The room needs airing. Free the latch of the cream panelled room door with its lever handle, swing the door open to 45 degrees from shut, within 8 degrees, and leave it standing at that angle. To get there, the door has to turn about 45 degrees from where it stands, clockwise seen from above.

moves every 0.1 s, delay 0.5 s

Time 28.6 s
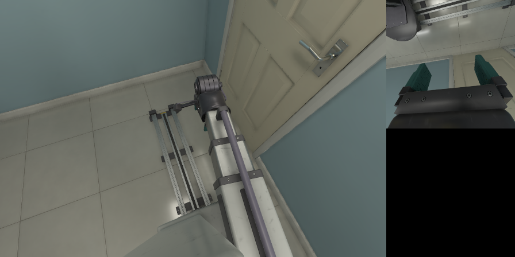C564 R513647333500600500467500594094e517597308

R500504500
hold
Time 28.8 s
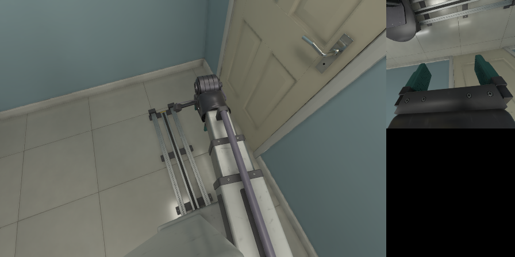C564 R513647333500600500467500594094e517598308

hold
R513500507505502502500
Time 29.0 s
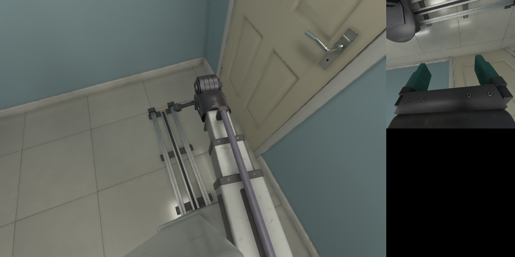C564 R513647333500600500467500594094e517598308

R527499514510504504496
R541498522516506507500
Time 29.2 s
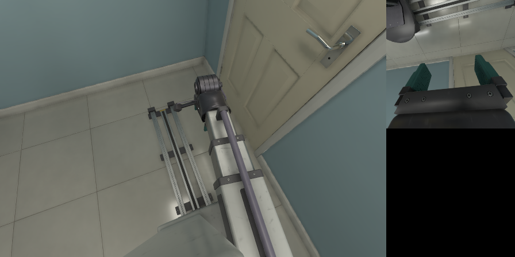C564 R513647333500600500467500594094e517598308

R549494527521507508492
R556489531525507509500
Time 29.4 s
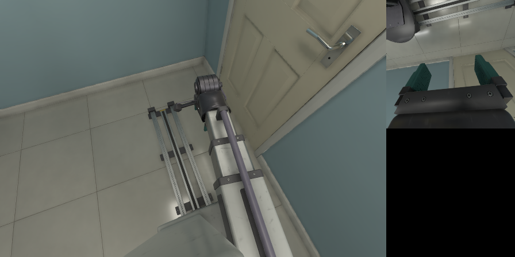C564 R513647333500600500467500594094e517598309

R561483533529506509492
R561477534532505508500
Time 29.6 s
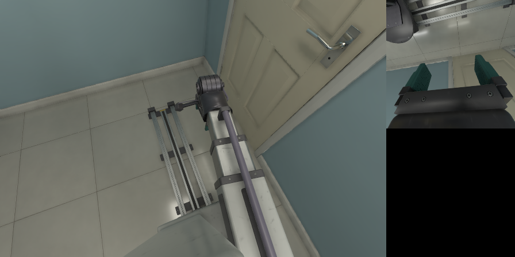C564 R517647335498600506469494595094e522598308

R561471535534506505496
R559465534535506503500
